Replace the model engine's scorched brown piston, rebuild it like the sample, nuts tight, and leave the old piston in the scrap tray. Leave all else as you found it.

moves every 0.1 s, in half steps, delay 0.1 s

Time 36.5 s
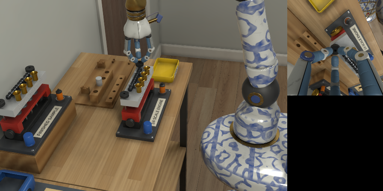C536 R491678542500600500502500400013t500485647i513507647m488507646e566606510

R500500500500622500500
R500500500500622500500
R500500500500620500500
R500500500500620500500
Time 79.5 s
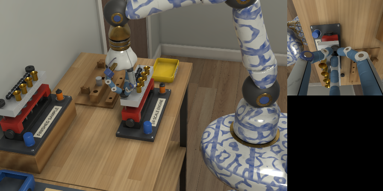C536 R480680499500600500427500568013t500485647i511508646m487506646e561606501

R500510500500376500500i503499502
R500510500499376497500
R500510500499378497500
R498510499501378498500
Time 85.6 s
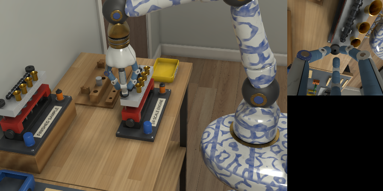C536 R480678499500600500584500446027t500479647i519510648m483513647e561607505

R500500500500618500500
R500502500500612500500
R500510500500570500500
R500520500
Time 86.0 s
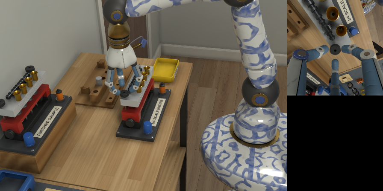C536 R480678499500600500515500401034t500475647i522512647m479512646e561606504

R500520500
R500514500t500503500i497499500m502499500
Rt500505500i495498500m504498500
Rt500505500i495497500
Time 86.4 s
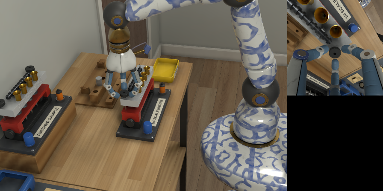C536 R480682499500600500504500400033t500476647i521512647m479512646e560607504

Rt500505500i495497500m504498500
R500500500500496500500t500501500i499499500m502499500
R500500500500464500500t500504498i494496497m505497498
R500500500500430500500t500508496i489493494m510494495
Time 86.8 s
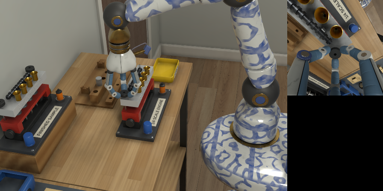C536 R480682499500600500506500400026t500480647i518511648m482511647e560607504

R500498500500416500500t500512495i485491492m513492493
R500496500500420500500t500512495i485491492m514492493
R500494500500450500500m513492493
R500494500
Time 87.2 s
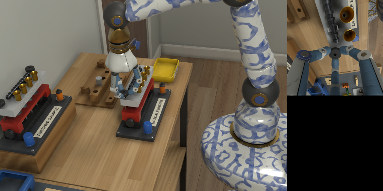C536 R480682499500600500557500418022t500481646i517509646m483510646e560607505

Rt500509496i487493494m510493495
Rt500507497i490495495m508495496
R500498500
hold
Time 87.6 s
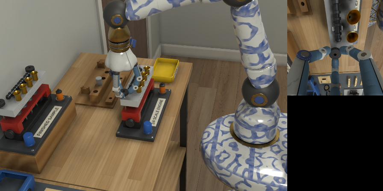C536 R480681499500600500564500423023t500481646i517510646m483510646e560607505

R500496500m508495496
R502486501500502500500t500506497i491495496m507495497
R502476496500506500500i492496496m506495497
R503474472500522500500m506496497
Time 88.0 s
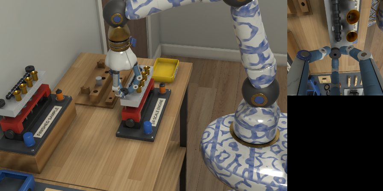C536 R480680499500600500563500422023t500480646i517510646m483510646e561606505

R506478446500542500500t500506498i493496497
R509488419500558500500
R510504405500566500500i492495496m507496496
R510532410498576499500t500507497i491495496m508495496
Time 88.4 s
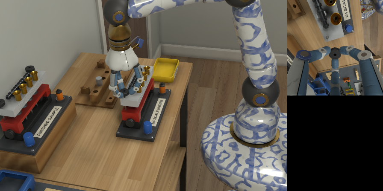C536 R481675488500600500539501408023t500480646i517510646m483510646e562606502

R508562425498584499500
R506586446498584499500t500508497
R503596465499580502500e478508482
R501602480499576502500
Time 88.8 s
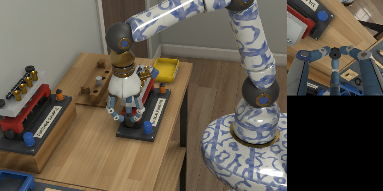C536 R483687472501600501482501402023t500480646i517510646m483510646e558607499

R502598488499568502500
R500584496499556502500
R501566498500542500500
R500546500500522500500
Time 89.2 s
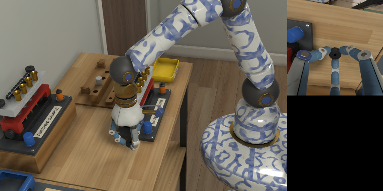C536 R484708469500600501436500423023t500481646i517510646m483510646e552610496

R499530502t500505498i493496497m506496498
R500514500499502502500t500502499i498499499m502499499
Rt500499500i501500500m499500500
Rt500499500i501501500m499501500
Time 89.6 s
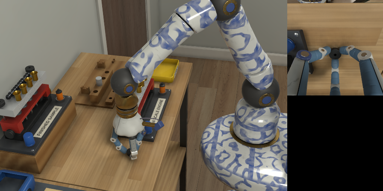C536 R484715469500600500428500430024t500480646i517510646m483510646e549611495

Rt500498500i502501500m499501500
Rt500498500i502501500m498501500
Rt500494500i505503500m495503500
Rt500493500i506503500m494503500
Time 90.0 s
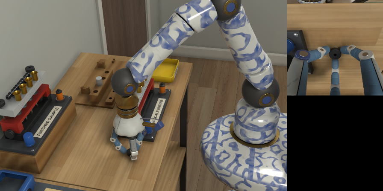C536 R484716469500600500428500430028t500478647i519511647m481511646e549611495

hold
hold
R502486501
R502464501t500499500i501501500m499501500
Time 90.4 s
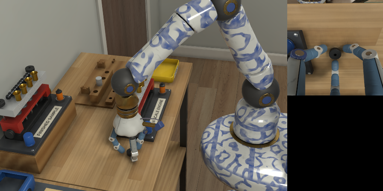C536 R484716469500600500428500430041t500471647i524514647m475514646e549611495

R501442503500510500500t500493500i506503500m494503500
R500424504500522500500t500488500i511506500m489506500
R501410512500532500500t500484500i514508500m486508500
R501396519500540500500t500483500i515509500m485509500
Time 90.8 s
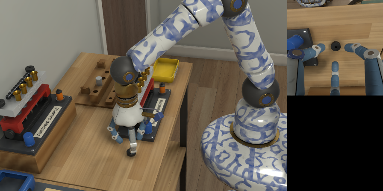C536 R484704469500600500423500436054t500464647i530517647m470517646e554609496

R502394535498548499500t500484500i515509500m485509500
R504402552499550497500
R507420572501550498500
R507442590501550498500
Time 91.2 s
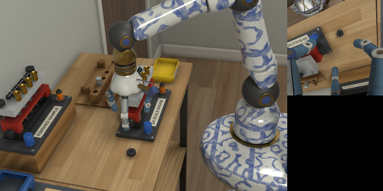C536 R484682477500600500406500465093t500445647i547527647m453527646e562606497

R508464604500548500500
R509484611500544500500
R510498612501540498500
R508502613503538499500
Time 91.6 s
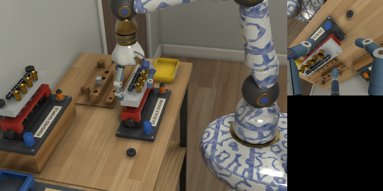C536 R486674498500600499400500499097t500443647i549528647m451528646e567605501

R507506597503534499500
R506510569502526501500
R504510539500516500500
R502504517
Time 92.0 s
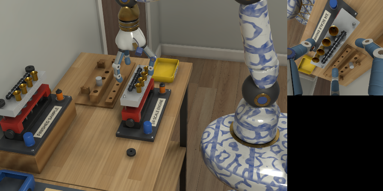C536 R487675518500600500403500524097t500443647i549528647m451528646e567605504

hold
hold
hold
hold
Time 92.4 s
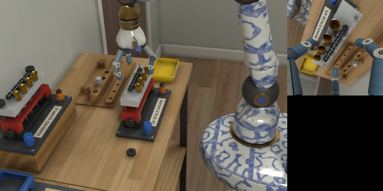C536 R487675520500600499404500527097t500443647i549528647m451528646e566605504

hold
R499502497
hold
hold
hold
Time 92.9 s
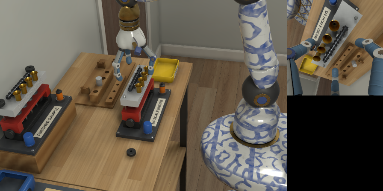C536 R487676520500600500404500527097t500443647i549528647m451528646e566605504

R500518500
R500536500502502501500
R499546502
R502546501500500500500t500503500i498499500m503498500
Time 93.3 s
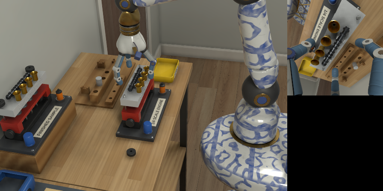C536 R487681520500600500404500527097t500443647i549528647m451528646e566605504

R502542501t500509500i493496500m508495500
R500532500t500512500i490494500m511494500
R500516500t500510500i490494500m511494500
Rt500510500i490494500m510494500
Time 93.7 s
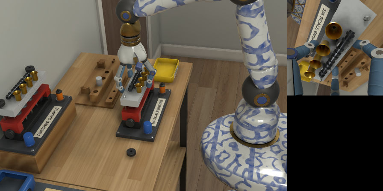C536 R487689520500600500404500527079t500453647i542524647m459524646e564606504

R500500500t500502500i498499500m502498500
Rt500506499i494495499m506495499
Rt500511497i489492497m512491497
Rt500513497i488491496m513490496
Rt500516497i487490497m514489497
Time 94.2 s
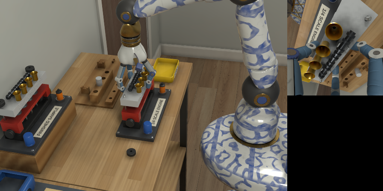C536 R487689520500600500404500527071t500455647i536522647m464522646e564606504

Rt500517497i490490497m511489497
R500498500500502500500t500516498i492489498m509489498
Rm508488498
R500500500
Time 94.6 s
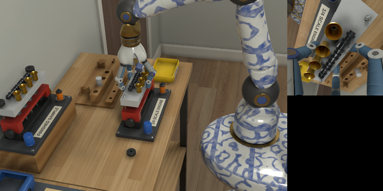C536 R487689520500600500404500528066t500455647i532521646m468522646e564606504

Rt500516497i493489498m507487497
R500498500
R497494501i494488498m506487497
R497486501
R497474501500498500500
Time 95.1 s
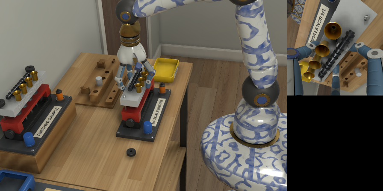C536 R487689520500600500404500528066t500454647i533520646m468521646e564606504

R499468502i495489497m505486497
R500464500
R500464500
R500466500
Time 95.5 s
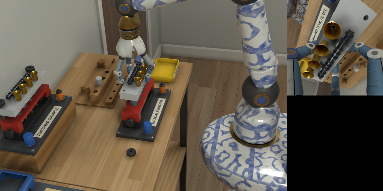C536 R486682520500600500404500527066t500453647i533520646m468520646e565605504

R500472500i497489498m504487497
R500482500i489493497m512492497
hold
hold
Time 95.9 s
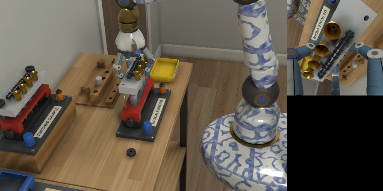C536 R486677520500600500404500527065t500454647i531521646m468521646e566605504

Ri492491497m510489496
R499498497
R488492489i494490498m508488497
R472488476
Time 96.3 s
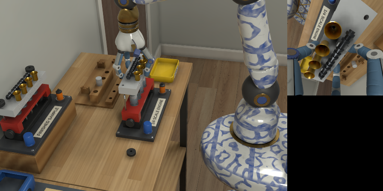C536 R486677520500600500404500527063t500454647i529521645m471522646e565605504

R452490458
R436492445m507487497
R428494439
R428498439
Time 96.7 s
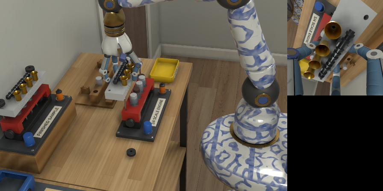C536 R475675510501600500404501527063t500454647i529521646m470521646e557608503

R427506438
R430516440i495489498m506487497
R434534445
R444550452
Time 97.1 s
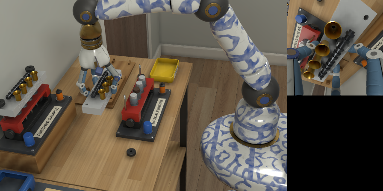C536 R459678496501600500404501527063t500454647i529520646m470521646e542614501

R455568460
R466580470
R476588481
R484590487
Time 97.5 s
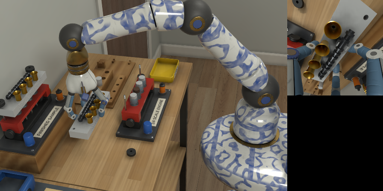C536 R450694488501600500404501527063t500454647i529520646m470521646e531622497

R493582492
R497568496i496490498m505487497
R500546500
R501528503
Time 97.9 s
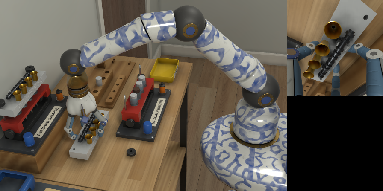C536 R449711487501600500404501527063t500454647i529520646m470520646e527626496

R501516503
R502514501t500513498i496494498m504490498
R503510499t500504500i499497500m501497500
Rt500499500i501500500m499500500
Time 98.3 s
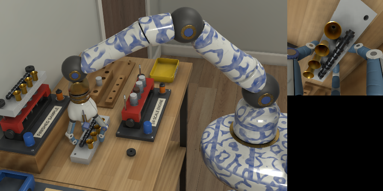C536 R449715487500600500404500527063t500454647i529521646m469521646e525627496

R500500500t500499500i502500500m499500500
Rt500498500i502500500m498500500
Rt500498500i503501500m498501500
Rt500495500i508503500m493503500
Rt500490499i516507500m485506500
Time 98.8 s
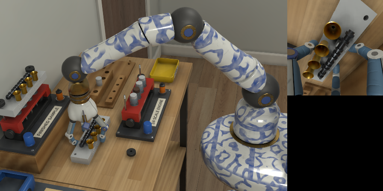C536 R449715487500600500404500527069t500450647i532522646m467522646e525627496

Rt500490499i516507500m485506500
Rt500495499i511504500
Rt500501500m495502500
hold
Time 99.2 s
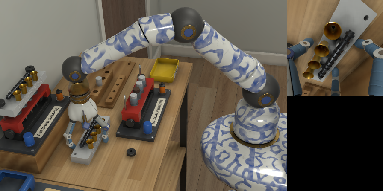C536 R449715487500600500404500527098t500441646i548528646m452528646e525627496

hold
hold
R500480500
R500458500
R502442501
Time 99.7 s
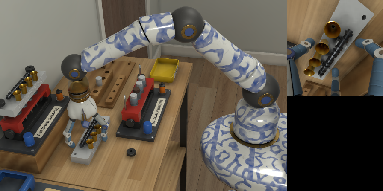C536 R449712487500600500404500527097t500443646i548528646m451529646e526627496

R502432501t500504500i497498500m502498500
R509418505t500510500i492495500m507495500
R517406511t500512500i489493500m511494500
R533408522t500510500i489493500m511494500
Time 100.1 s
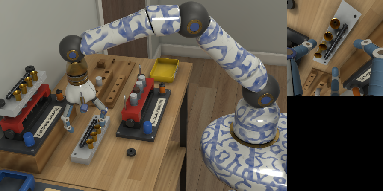C536 R450696488500600500404500527086t500449647i544525646m455526646e529623497

R550422534t500511500i490494500m510494500
R568442547t500511500i490494500m510494500
R579462556t500512500i490494500m510494500
R585480557t500512500i490495500m510494500
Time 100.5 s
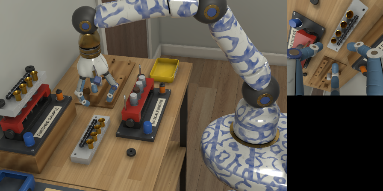C536 R462681496500600500404500527057t500463647i531518646m468518647e541615500

R586494560t500512500i490495500m510494500
R590502561t500503500i499499500m502499500
R584506559t500504499i495497499m506496498
R569508546t500502500i499499500m502499500
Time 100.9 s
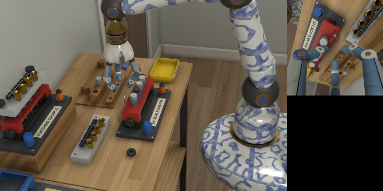C536 R480680509499600500404500527037t500474647i523513646m477513647e559607503

R550510534t500504500i497498500m504498500
R526508519i497498501m503499501
Rt500504498i495497498m505497498
Rt500501500i499500500m501499500
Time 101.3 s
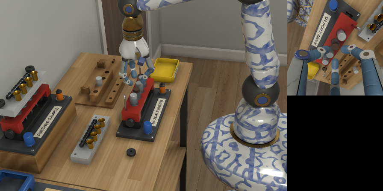C536 R489682515500600500404500527028t500478646i520511646m481511646e568605503

Rt500502500i497499499m503498499
R500502500t500506498i493496497m507496497
R500514500t500499500i500500501m501500500
R498526499t500497501i503501502m497502502
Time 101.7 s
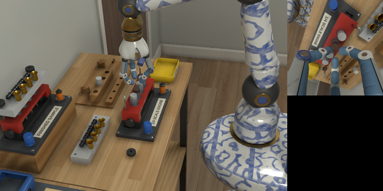C536 R489682515500600500404500527017t500483645i514508644m486508644e568605503

R498528499
R500526500
R500524500
R500520500t500502500i497499500m503498500
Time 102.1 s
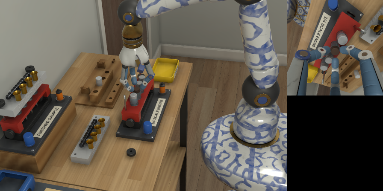C536 R489688515500600500404500527026t500479646i518510647m482510647e567605503

R500512500t500504500i495498500m505497500
R500502500500502500500t500504500
Rt500504501i497498500m501499500
R500500500t500502499i497498498m504498498
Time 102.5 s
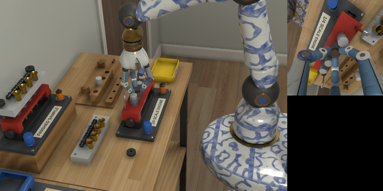C536 R489690515500600500404500528020t500482647i515509647m485509647e566605503

hold
hold
R500478500
R500456500
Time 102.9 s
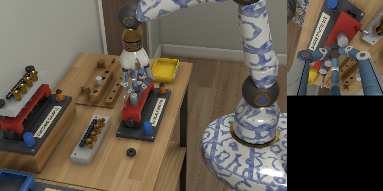C536 R489690515501600500404500528019t500482646i515508646m485509647e566605503

R500442500
R500438500
R500448500
R500464500
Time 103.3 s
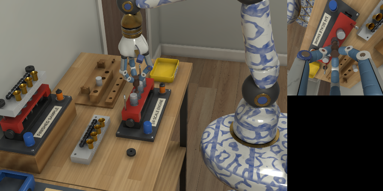C536 R489678515500600500404500528019t500482646i515508646m485509647e568605503

R500482500500500500500
hold
hold
hold
R508500523t500503498i496498498m504497497
